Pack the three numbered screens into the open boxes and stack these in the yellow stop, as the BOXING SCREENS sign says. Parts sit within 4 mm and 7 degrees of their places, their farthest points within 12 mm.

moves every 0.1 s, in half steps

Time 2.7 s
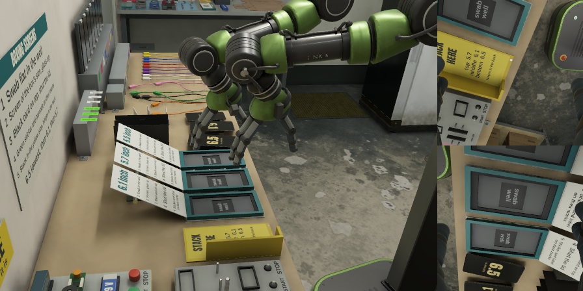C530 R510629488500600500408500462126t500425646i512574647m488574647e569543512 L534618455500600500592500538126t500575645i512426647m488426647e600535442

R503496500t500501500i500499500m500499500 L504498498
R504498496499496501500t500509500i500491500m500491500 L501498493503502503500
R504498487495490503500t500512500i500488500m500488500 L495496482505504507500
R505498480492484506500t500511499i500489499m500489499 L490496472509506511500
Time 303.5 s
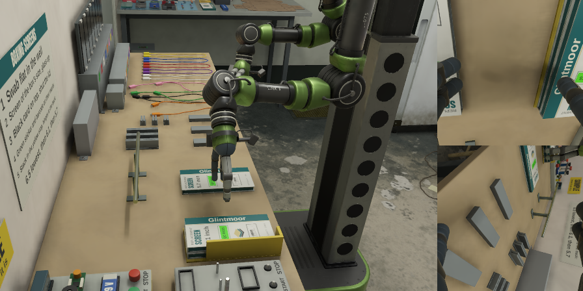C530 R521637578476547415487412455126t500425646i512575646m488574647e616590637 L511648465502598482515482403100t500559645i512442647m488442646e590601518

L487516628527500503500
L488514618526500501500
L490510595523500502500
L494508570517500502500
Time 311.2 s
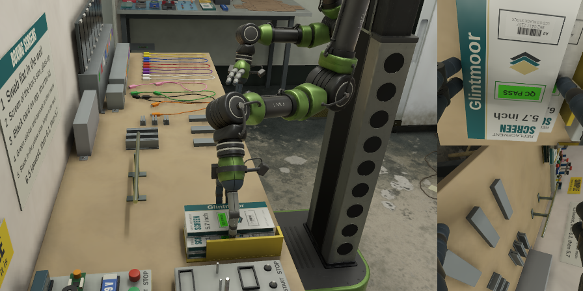C530 R521637578476547415487412455126t500425646i512575646m488574647e616590637 L515651438501600495515495401099t500559645i512443647m488443647e580600510

L501476511459500495500
L500476508457500494500
L500478506461500495500
L501482496470500497500
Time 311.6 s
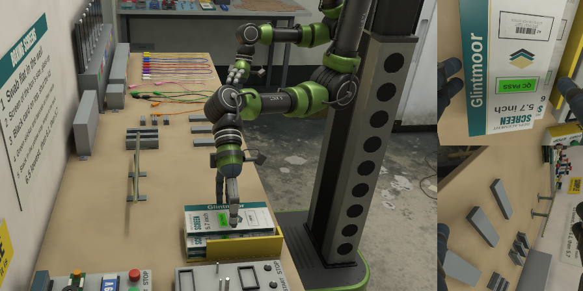C530 R521637578476547415487412455126t500425646i512575646m488574647e616590637 L515647439505596474514473405099t500559645i512443647m488443647e584601514

L502490486
L505496480
L504498477
L506498476
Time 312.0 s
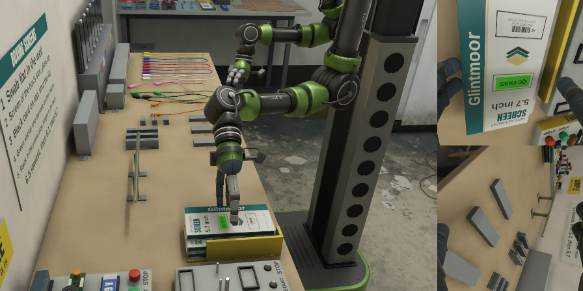C530 R521637578476547415487412455126t500425646i512575646m488574647e616590637 L515646436505594467514466407100t500559645i512442647m488442647e584601514

L504500474
L504500477
L503500484
L502498491
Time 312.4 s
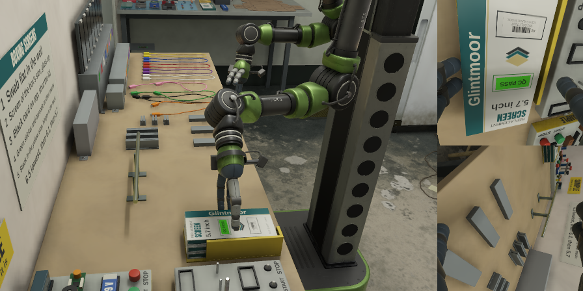C530 R521637578476547415487412455126t500425646i512575646m488574647e616590637 L515646433505594467514466407100t500559645i512442647m488442647e583601513

L501498496m500500499
hold
Lm500501500
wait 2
L502496504t500508500i500491499m500492500
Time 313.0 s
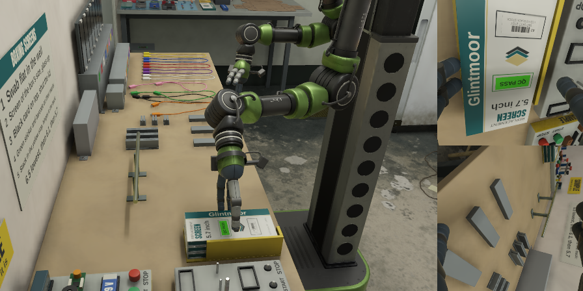C530 R521637578476547415487412455126t500425646i512575646m488574647e616590637 L516646432505594467514466407100t500559645i512442647m488442646e583601513

L501492511t500513501i500485500m500486501
L500482527
L498470541503500500500t500509500i500492500m500492500
L506456554510500501500i500498500
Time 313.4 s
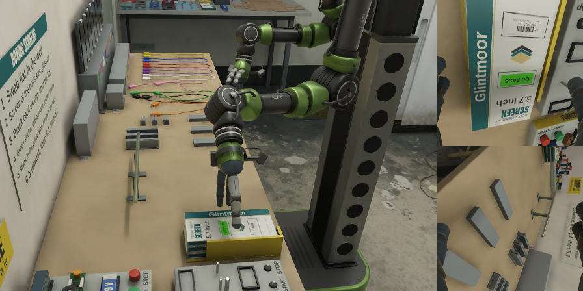C530 R521637578476547415487412455126t500425646i512575646m488574647e616590637 L515644435505594467514466407126t500573646i512426647m488427647e584601514

L517444559520500502500m500499500
L532438558531500504500
L540436552539500505500
L538446542536500505500
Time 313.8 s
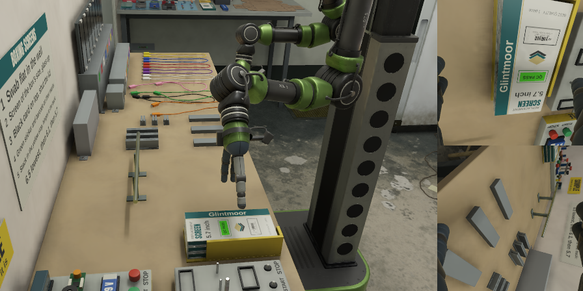C530 R521637578476547415487412455126t500425646i512575646m488574647e616590637 L518635445503598480515479403126t500576646i512426647m488426647e587601516

L530458530527500503500
L518476519
hold
L503496503503500500500
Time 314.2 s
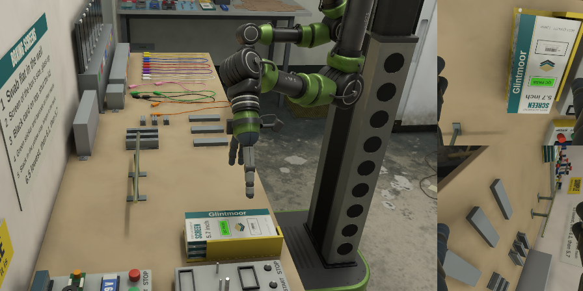C530 R521637578476547415487412455126t500425646i512575646m488574647e616590637 L522630449502600491515491402126t500576646i512426647m488426647e588601516

L501498501
hold
hold
hold
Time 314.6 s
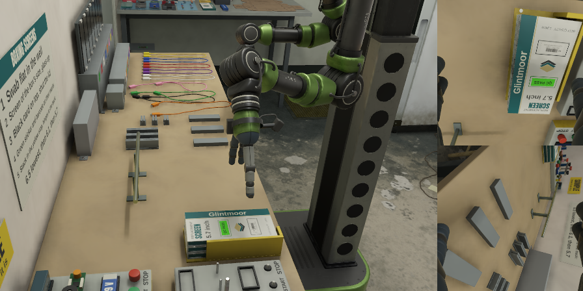C530 R521637578476547415487412455126t500425646i512575646m488574647e616590637 L522630449502600492515492401126t500576646i512426647m488426647e587601516

hold
hold
hold
hold
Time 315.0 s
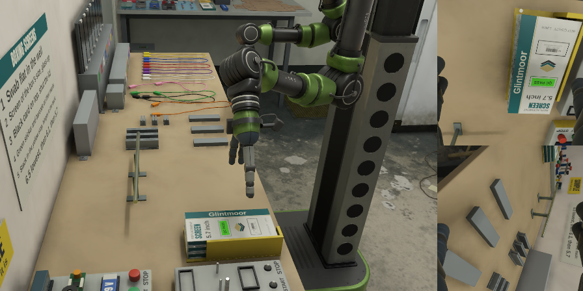C530 R521637578476547415487412455126t500425646i512575646m488574647e616590637 L522630449502600492515492401126t500576646i512426647m488426647e587601516

done
